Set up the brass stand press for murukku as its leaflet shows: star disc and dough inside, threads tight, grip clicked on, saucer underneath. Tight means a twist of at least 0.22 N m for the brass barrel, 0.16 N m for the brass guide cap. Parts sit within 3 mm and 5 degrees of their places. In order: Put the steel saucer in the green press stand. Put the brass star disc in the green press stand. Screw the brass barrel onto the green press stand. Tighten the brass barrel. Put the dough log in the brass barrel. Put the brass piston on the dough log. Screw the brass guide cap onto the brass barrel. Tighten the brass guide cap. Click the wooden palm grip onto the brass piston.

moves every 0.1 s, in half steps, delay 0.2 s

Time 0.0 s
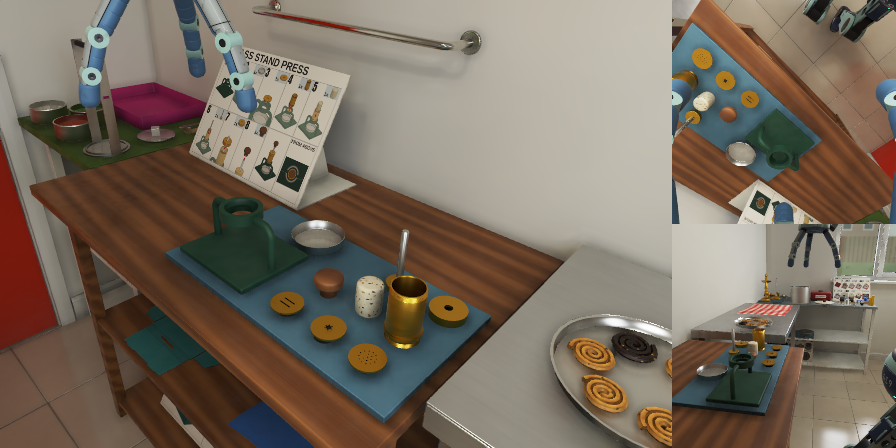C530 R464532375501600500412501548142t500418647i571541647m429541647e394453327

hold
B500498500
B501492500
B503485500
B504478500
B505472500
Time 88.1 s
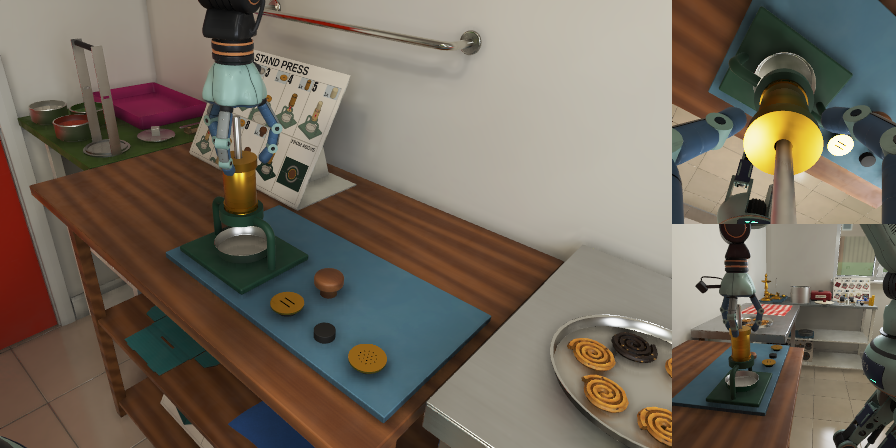C530 R466576437500600500583500444065t500459646i535520646m465520647e440474365

R500500500500400500500
R500500500500400500500
R500500500502400501500
R500500500502398501500
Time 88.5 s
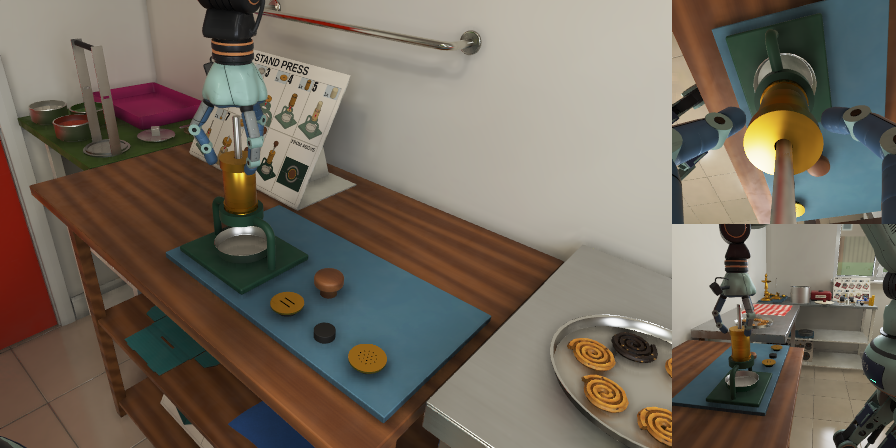C530 R466576437500600500599500516065t500459646i535520646m465520647e440474365

R500500500500398500500
R500500500500400500500
R500500500502400501500
R500500500502400501500
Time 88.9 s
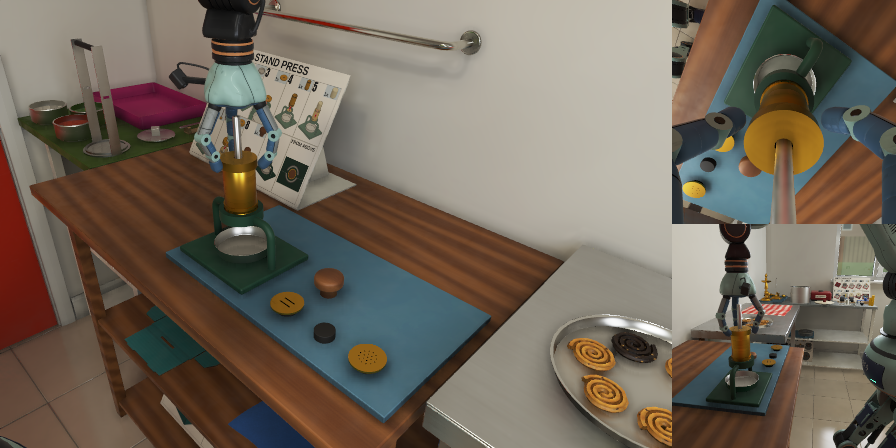C530 R466576437500600500559500581065t500459646i535520646m465520647e440474365

R500500500500398500500
R500500500501398498500
R500500500500398500500
R500500500500398500500
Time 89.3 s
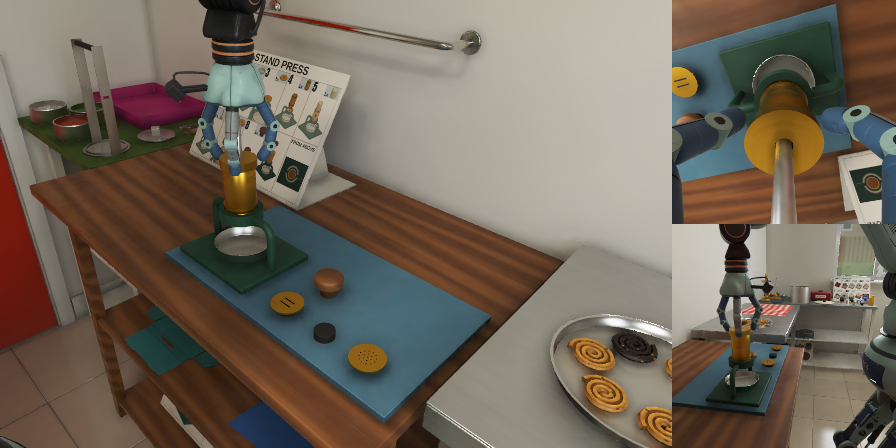C530 R466576437500600500487500599065t500459646i535520646m465520647e440474365

R500500500502400501500
R500500500502400501500
R500500500500400500500
R500500500501408498500
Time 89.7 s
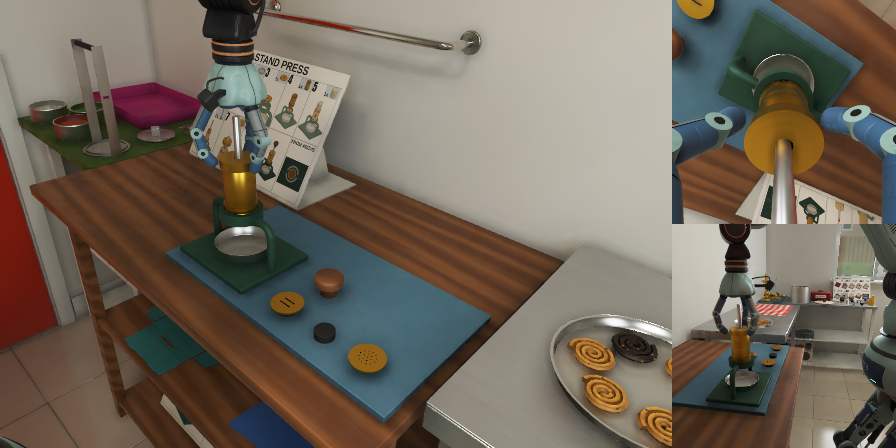C530 R466576437499600500421499561065t500459646i535520646m465520647e440474365

R500500500500440500500
R500500500500480500500
hold
hold
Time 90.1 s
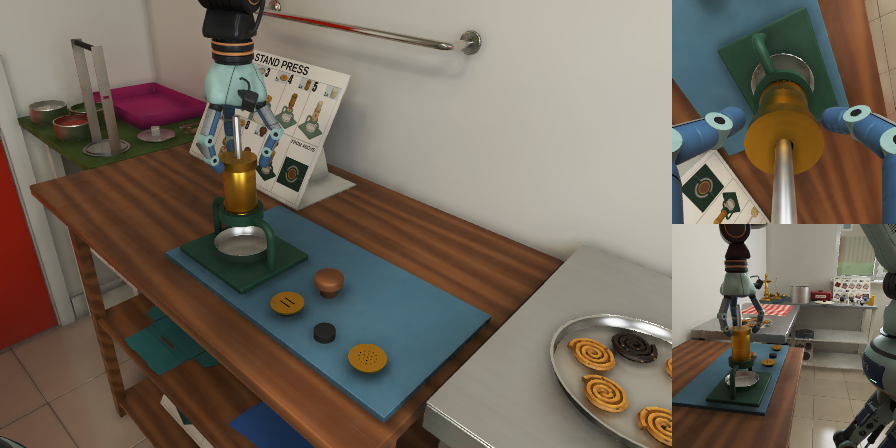C530 R466576437500600500401500511065t500459646i535520646m465520647e440474365

hold
hold
hold
R500502500
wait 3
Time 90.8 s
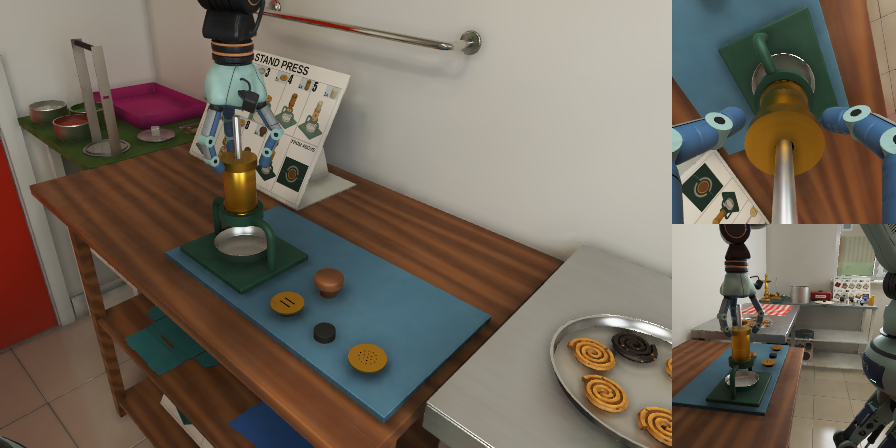C530 R466576437500600500401500511065t500459646i535520646m465520647e440474365

R500500500500502500500t500504500i496498500m504498500
R500502500500506500500
Rt500504500m504498500
R500500500500508500500t500504500i501500500m504498500
R500500500500544500500t500504500m504498500
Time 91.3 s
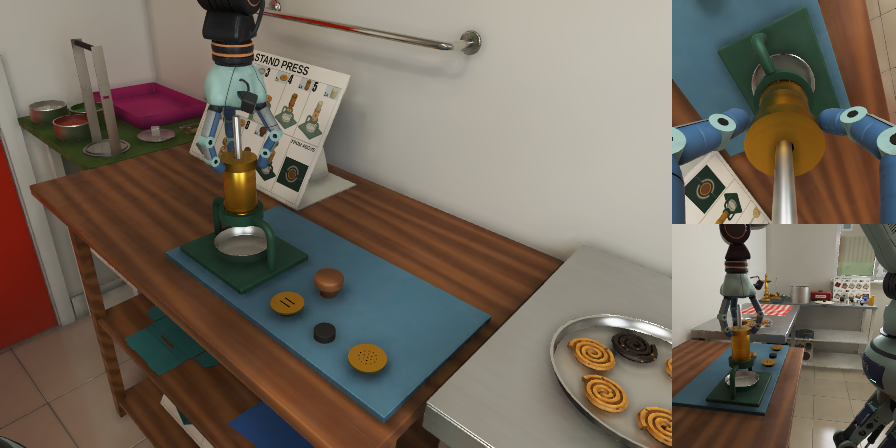C530 R466576437500600500401500514059t500462646i532519646m468518647e440474365

R500500500500582500500t500499500i499500500m501499500
R500500500500598500500t500503499i494497499m505496498
R498500499500602500500t500507498i489494498m509493497
R498500499497600501500t500511498i487493497m512492496
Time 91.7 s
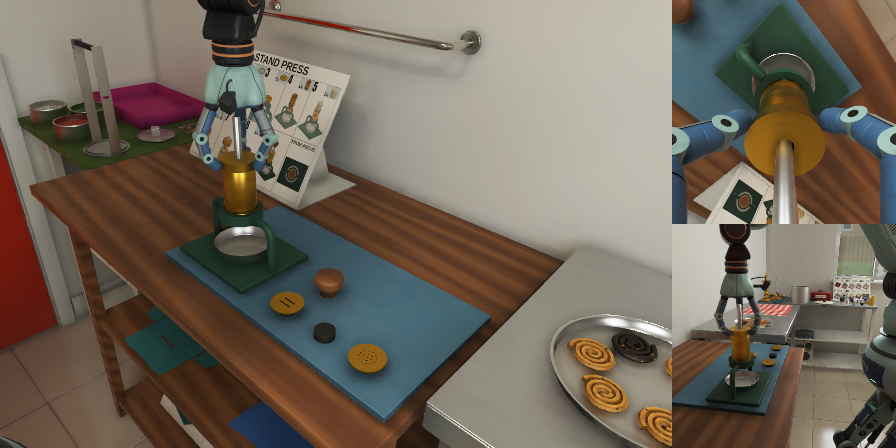C530 R466576437500600500415500553057t500463646i533519646m469518647e440474365

R500500500497604501500
R500500500500602500500i490493497
R500500500500602500500
R500500500500602500500t500510497
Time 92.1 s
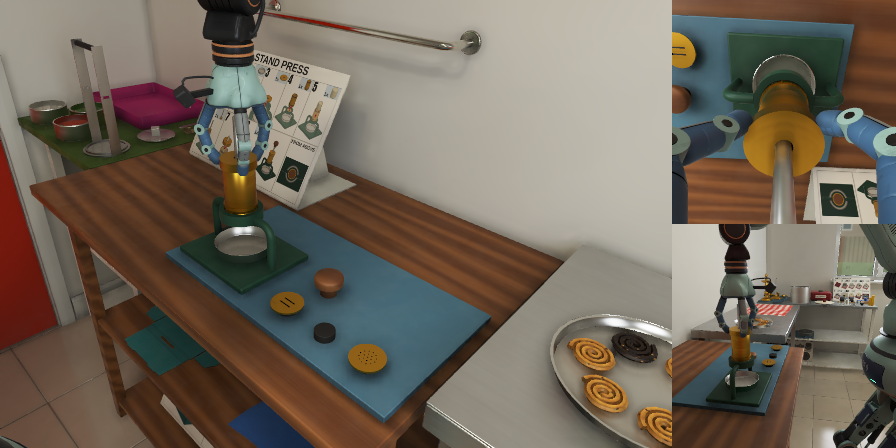C530 R466576437500600500477500597054t500464647i531518646m470517646e440474365

R500500500500600500500
R500500500500602500500
R499500502500602500500
R499500502500602500500
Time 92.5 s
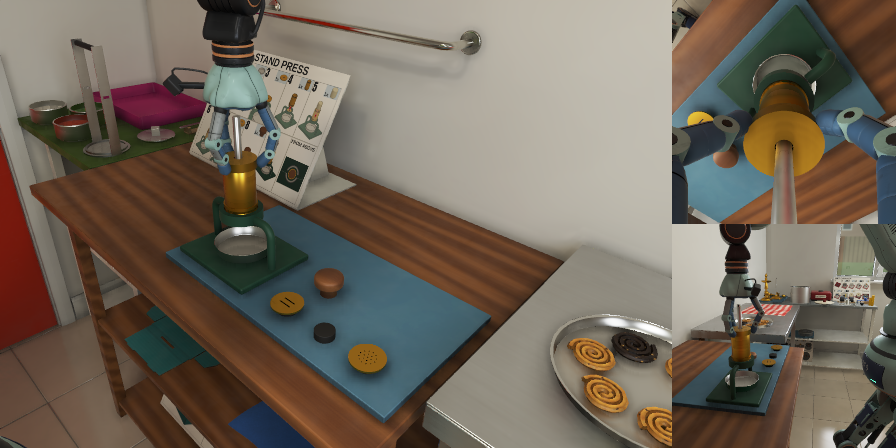C530 R466576437500600500551500586054t500465646i531518646m470517646e440474365

R499498502500600500500
R499498502498602499500
R499500502498602499500
R499500502500602500500
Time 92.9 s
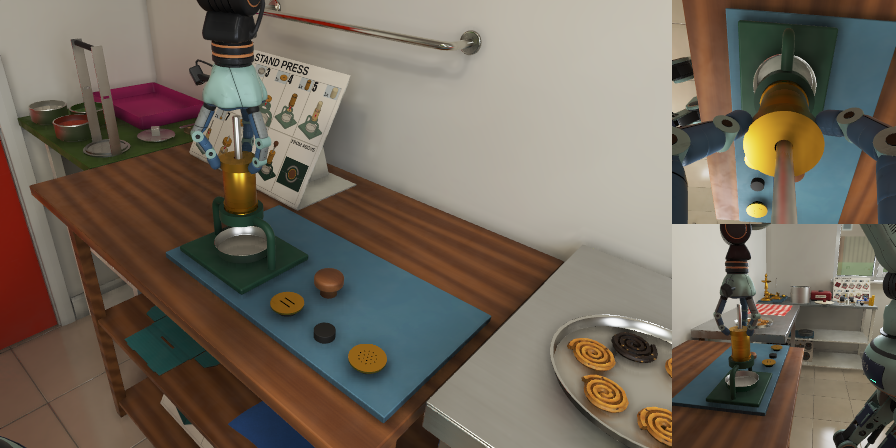C530 R466576437500600500597500526054t500465646i531518646m470517646e440474365

R500498500500602500500
R502498501500602500500i490492497m511492496
R501500503500602500500
R500498500500602500500
